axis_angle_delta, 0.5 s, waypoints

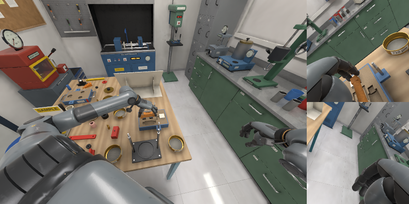R 500 -216 1109, 0 1 -100, 97 26 0, 26, tips 16 26 124, 25 68 125, 6 68 124, -13 40 66. L 483 289 990, 1 1 -100, -64 77 0, 95, tips 16 8 123, 29 -103 124, 6 -104 125, -13 -42 56. Base. Head 29 44. Camera 120 40 1539, 62 35 -70, 49 -87 0

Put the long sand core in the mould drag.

right position: 0.1 0.0 0.0; thumb: 0.0 0.0 0.0; index: 0.0 0.0 0.0; middle: 0.0 0.0 0.0; ring: 0.0 0.0 0.0
left position: -0.8 -0.2 -5.1; rotation: -0.10 0.19 -0.98 2.4; gripper: 8.0; thumb: 0.1 -1.6 0.3; index: -0.1 0.9 0.2; middle: 0.0 0.5 0.1; ring: 0.0 0.1 0.1
base: 0.0 0.0 0.0
head: -0.1 0.0
